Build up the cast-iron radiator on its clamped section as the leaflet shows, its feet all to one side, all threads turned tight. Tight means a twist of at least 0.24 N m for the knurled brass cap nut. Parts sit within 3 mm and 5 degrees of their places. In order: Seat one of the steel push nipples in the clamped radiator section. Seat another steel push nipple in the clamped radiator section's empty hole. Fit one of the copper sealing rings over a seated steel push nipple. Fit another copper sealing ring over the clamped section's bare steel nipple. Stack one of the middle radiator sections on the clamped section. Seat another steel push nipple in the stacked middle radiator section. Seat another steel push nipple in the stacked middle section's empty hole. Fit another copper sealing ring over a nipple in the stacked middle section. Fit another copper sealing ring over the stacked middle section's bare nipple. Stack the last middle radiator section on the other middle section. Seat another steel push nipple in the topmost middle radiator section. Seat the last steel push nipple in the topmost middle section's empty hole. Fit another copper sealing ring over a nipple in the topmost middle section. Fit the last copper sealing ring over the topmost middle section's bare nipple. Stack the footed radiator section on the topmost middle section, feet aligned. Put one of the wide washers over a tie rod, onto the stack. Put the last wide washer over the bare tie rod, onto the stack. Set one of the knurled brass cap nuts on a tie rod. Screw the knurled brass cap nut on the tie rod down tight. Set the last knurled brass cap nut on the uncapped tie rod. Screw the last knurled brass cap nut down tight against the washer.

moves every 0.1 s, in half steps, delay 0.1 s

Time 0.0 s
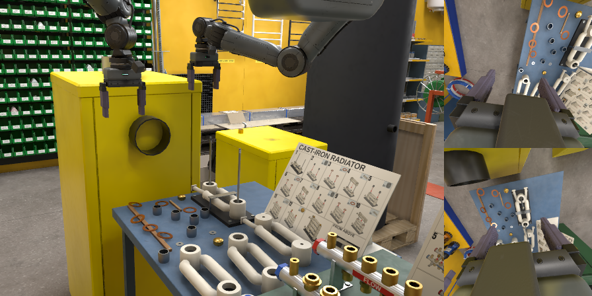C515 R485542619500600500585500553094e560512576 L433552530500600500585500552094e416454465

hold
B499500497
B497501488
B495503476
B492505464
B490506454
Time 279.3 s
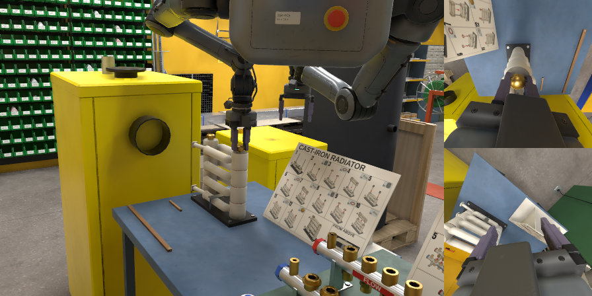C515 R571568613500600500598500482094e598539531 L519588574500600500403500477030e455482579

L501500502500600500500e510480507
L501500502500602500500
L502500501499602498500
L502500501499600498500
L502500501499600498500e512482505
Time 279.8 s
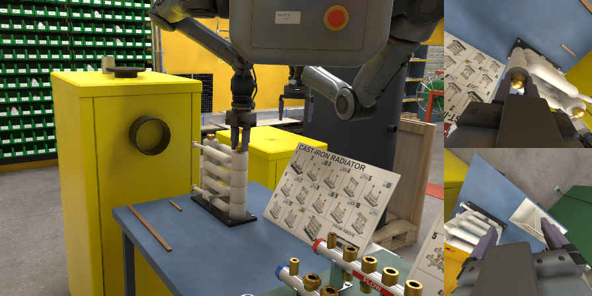C515 R571568613500600500598500482094e598539531 L519588574499600500426500567030e457478580

L502500501499600498500e507490502
L502500501499600498500e496500499
L502500501499600498500
L502500501499602498500e498500499
L502500499499602498500e495504497
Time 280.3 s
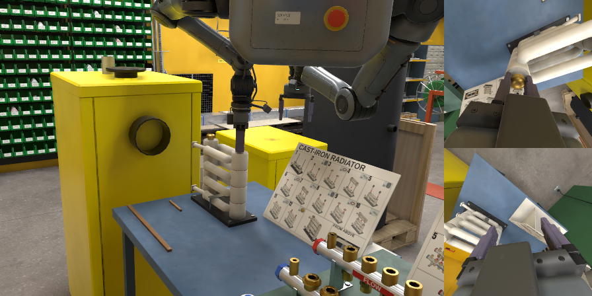C515 R571568613500600500598500482094e598539531 L519588574500600500513500599030e459475581

L502500499499600498500
L502500499500600500500
L502500499500596500512
L502500499500580500500
L502500499500554500500
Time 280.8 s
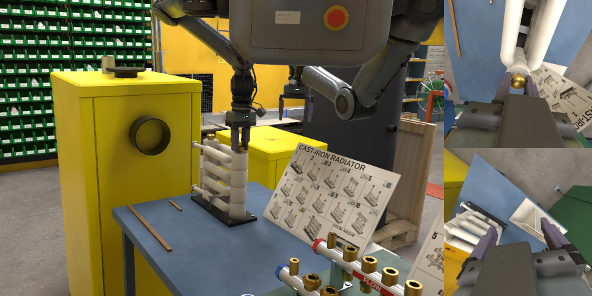C515 R571568613500600500598500482094e598539531 L519588574500600500587500549030e460473582

L502500499500508500500
L500500500500464500500
L498500501500432500500
L500500500500410500500
L500500500500400500500e490518494
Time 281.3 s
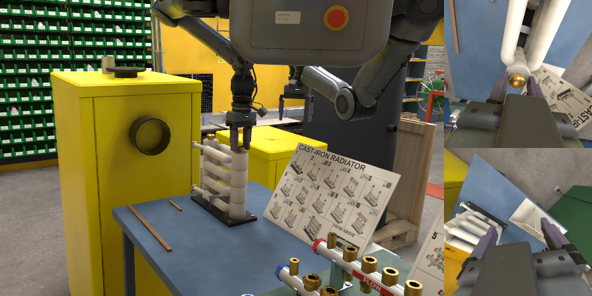C515 R571568613500600500598500482094e598539531 L519588574500600500575500567042e460474581

L500500500500400500500
L500500500500400500500
L500500500500398500500e488514495
L500502500500400500500
L500500500500400500500
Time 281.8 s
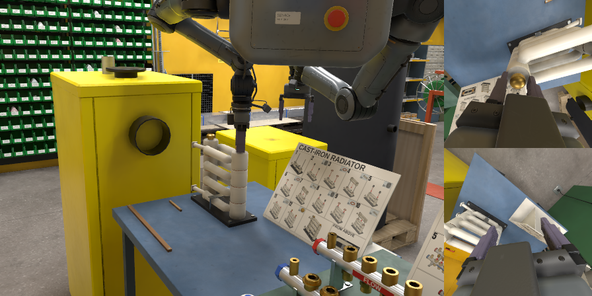C515 R571568613500600500598500482094e598539531 L519588574500600500487500599043e456479580

L498500499498400501500
L500500500500400500500e495514495
L500500500500398500500
L500500500500398500500
L500500500501400502500e495512497
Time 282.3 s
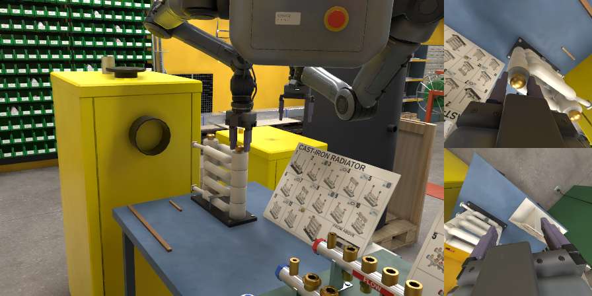C515 R571568613500600500598500482094e598539531 L519588574501600500411501545043e454484578

L500500500501400502500
L500502500500400500500
L500502500500400500500
L500500500500400500500e499510496
L501500502500400500500
